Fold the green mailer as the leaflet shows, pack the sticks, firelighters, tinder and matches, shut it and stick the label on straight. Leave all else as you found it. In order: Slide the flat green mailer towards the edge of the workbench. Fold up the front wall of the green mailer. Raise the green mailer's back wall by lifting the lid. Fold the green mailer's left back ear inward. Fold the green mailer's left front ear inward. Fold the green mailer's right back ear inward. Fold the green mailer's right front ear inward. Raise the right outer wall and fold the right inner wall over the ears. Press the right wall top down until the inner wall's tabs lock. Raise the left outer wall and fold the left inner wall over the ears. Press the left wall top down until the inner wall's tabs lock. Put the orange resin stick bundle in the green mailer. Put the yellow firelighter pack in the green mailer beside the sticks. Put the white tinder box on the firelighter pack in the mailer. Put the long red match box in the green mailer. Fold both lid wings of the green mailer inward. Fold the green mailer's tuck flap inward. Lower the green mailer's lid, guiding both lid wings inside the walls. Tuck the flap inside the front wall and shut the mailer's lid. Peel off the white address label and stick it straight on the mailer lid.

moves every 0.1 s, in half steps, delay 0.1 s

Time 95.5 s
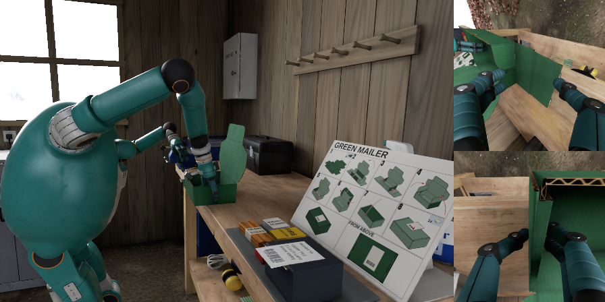C509 R489582514525596510466500594003t500493644i512514646m488513645e466477453 L446569603539569439478571567073t500546645i512456647m488456646e357561640

Rt500515492i500487494m500486494
Rt500501500i500499500m500499500
R500500500t500499500i500501500m500501500
Rt500498500i500502500m500502500
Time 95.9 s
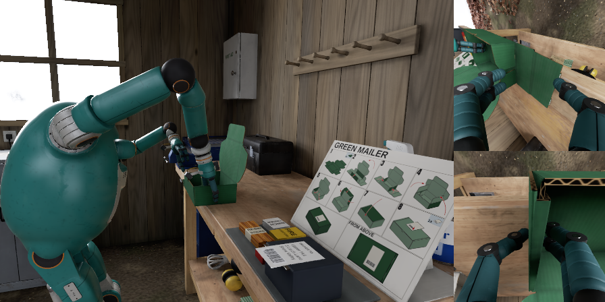C509 R489582514525596510466500594006t500492645i512516646m488514646e466477453 L446569603539569439478571567073t500546645i512456647m488456646e357561640

Rt500497499i500503499m500503499
Rt500490500i500507500m500507500
Rt500478500i500517500m500517500
Rt500473501i500523501m500523501
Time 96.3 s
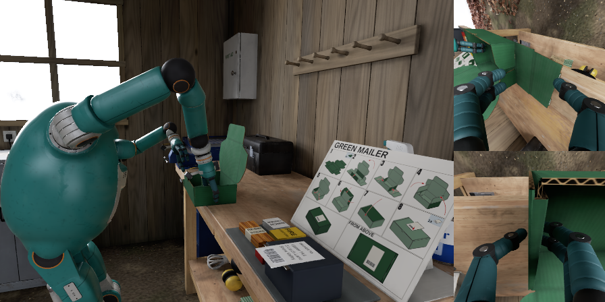C509 R489582514525596510466500594017t500485644i512520646m488519646e466477453 L447569603539569439478571567073t500546645i512456647m488456646e357561640

Rt500473501i500524501m500525501
Ri500514500m500515500
hold
hold
